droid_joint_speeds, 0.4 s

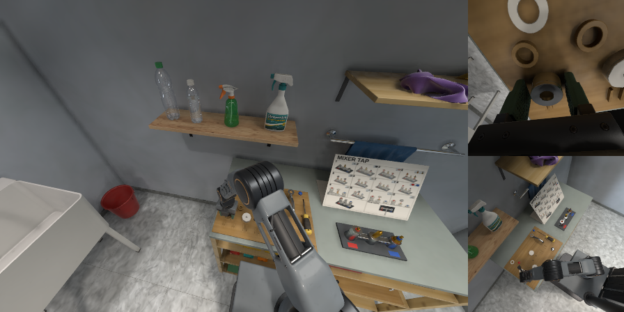R joints -41 53 98 0 29 46, 409 303 28, 0 0 -100, -8 -100 0, 52. Torso joints 554. Base. Camera 21 184 808, 72 16 -68, 21 -98 0

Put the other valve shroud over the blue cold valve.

[0.01, 0.00, 0.01, 0.04, -0.02, -0.04, 0.68, 0.000, 0.000, 0.000, 0.000]
